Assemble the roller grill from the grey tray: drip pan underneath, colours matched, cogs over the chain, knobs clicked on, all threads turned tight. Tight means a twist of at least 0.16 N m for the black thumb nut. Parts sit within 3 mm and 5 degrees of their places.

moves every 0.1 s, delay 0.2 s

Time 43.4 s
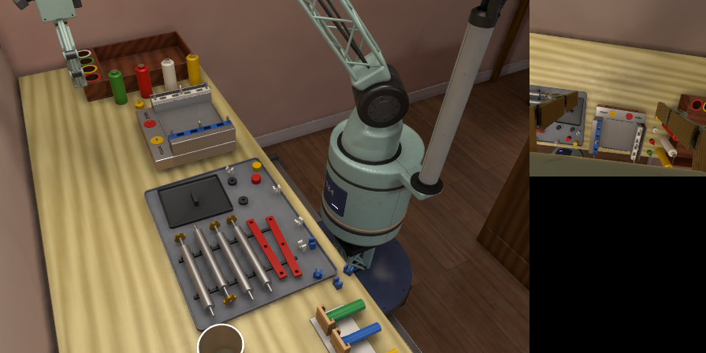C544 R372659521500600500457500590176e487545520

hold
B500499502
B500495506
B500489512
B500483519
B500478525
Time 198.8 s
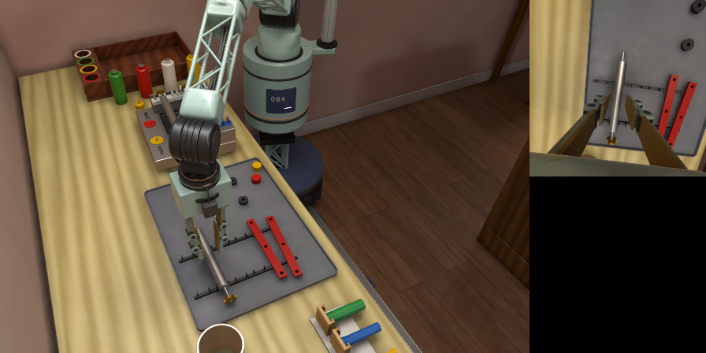C544 R467728425500600500590500543040e488595531

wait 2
R501505499
R501510499500499500500
R501515499
R501515500500499500500
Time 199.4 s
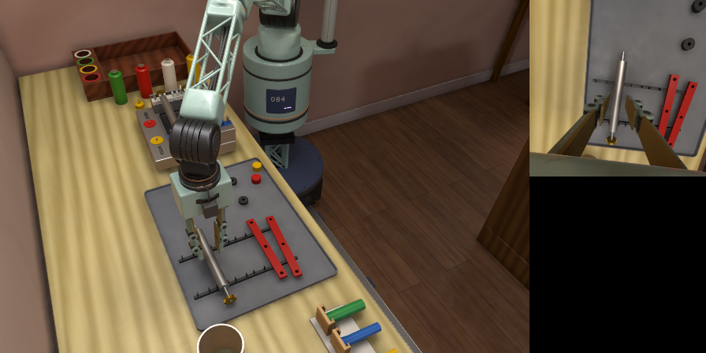C544 R467729425500600500590500543040e488595531

R501513500
R500509500
hold
R500501500
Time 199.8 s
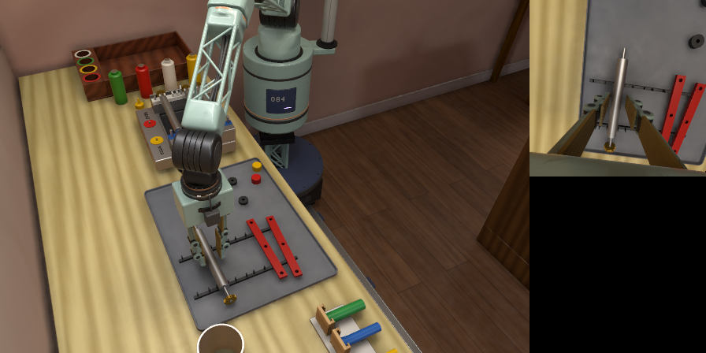C544 R468735425500600500590500544040e488598529

R500500500500500500474
hold
hold
hold
hold
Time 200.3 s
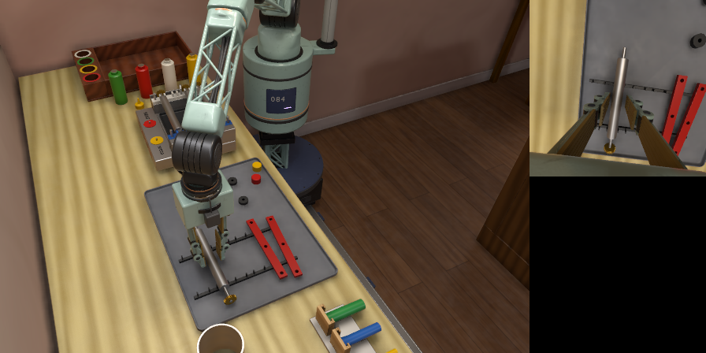C544 R468736425500600500590500544040e488599529

hold
hold
hold
R500493500
R500484500
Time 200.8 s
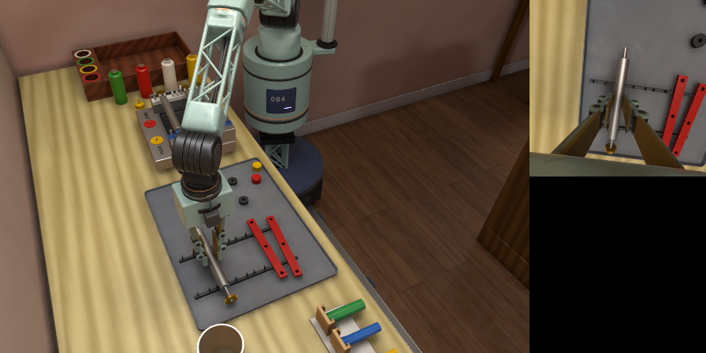C544 R467736425500600500590500544025e488599529

R500471501500499500500
R499462504500497500500
R497455512500489500500
R495453521500480500500
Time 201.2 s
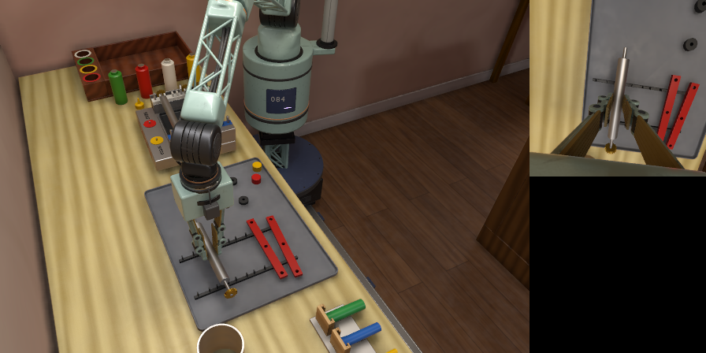C544 R467727425500600500589500545025e488595531

R492461532501473500500
R490471540502470500500
R488482545502469500500
R487487549502469500500
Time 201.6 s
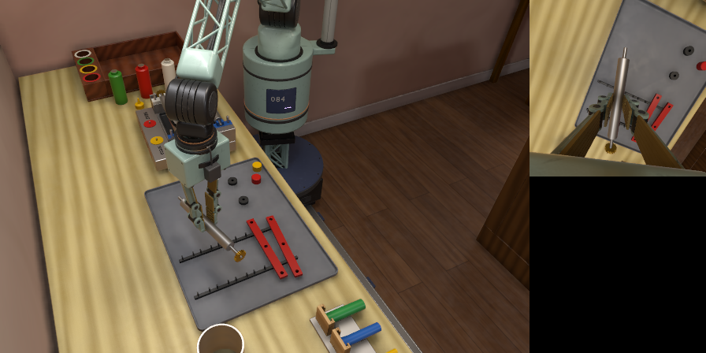C544 R465710436500600498571502571025e488580541

R487491550502468500500
R488491550502468500500
R487492550502468500500
R487492550502468500500
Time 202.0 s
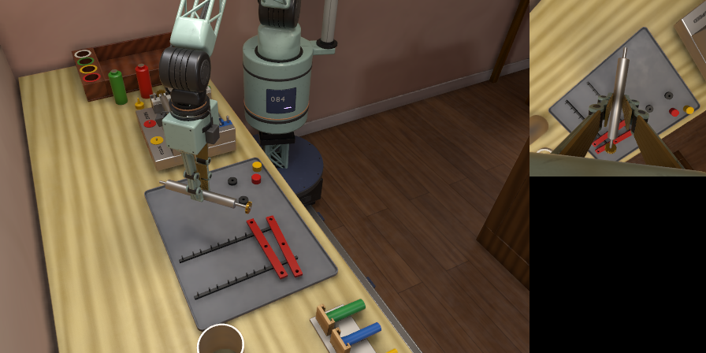C544 R460704456500600497530502595025e486563556

R487492550502468500500
R487492550502469500500
R487492550502469501500
R487492550502468501500
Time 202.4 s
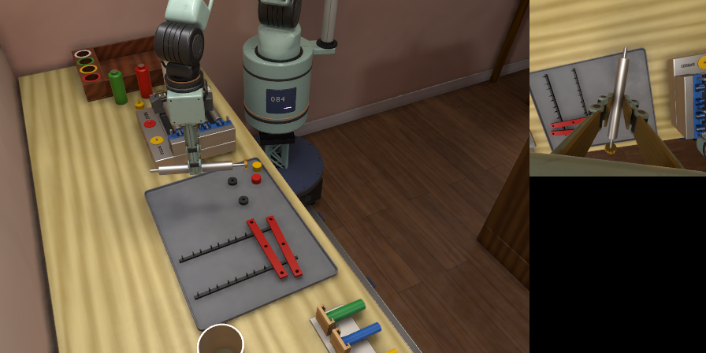C544 R455701477501600497483503598025e484551570

R487492550502468501500
R487493550502468501500
R487492550502468500500
R487492550502469501500
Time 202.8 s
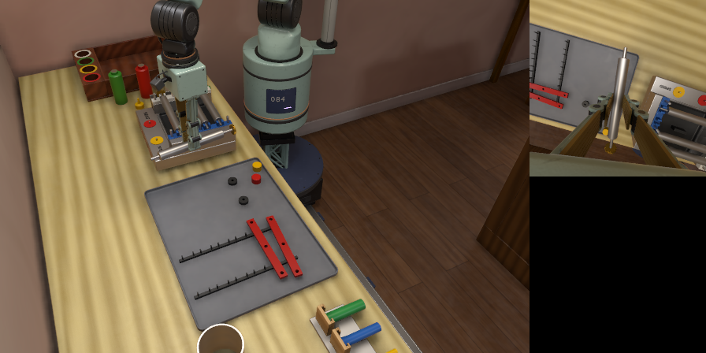C544 R449698499500600497440503580025e483541585

R487492550502469501500
R488492550502468501500
R487492550502468501500
R487492550502468501500
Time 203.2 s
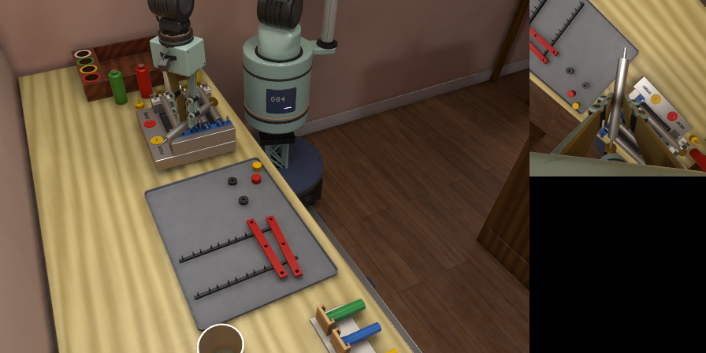C544 R444695520501600496410502543025e483532600

R486492550502469501500
R486495550502469501500
R487503549502469501500
R488512547502471501500
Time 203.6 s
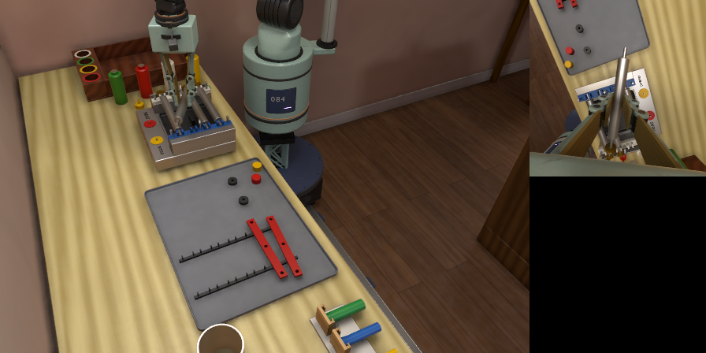C544 R439691541501600496400501497025e483526615

R490526536502480501500
R493535524502490501500
R496536512502496501500
R498530506
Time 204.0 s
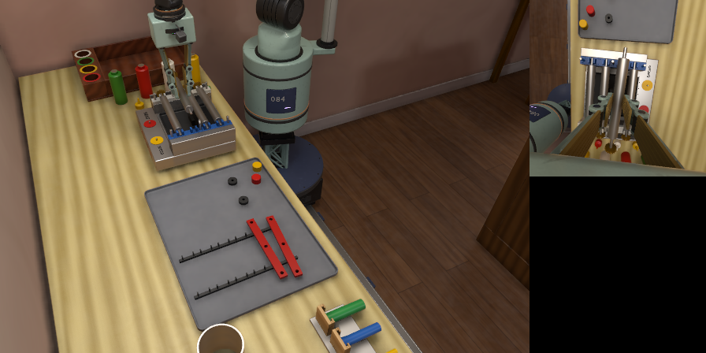C544 R435699559502600496407500462025e481524623

R499521501
R500514500
hold
R500502500
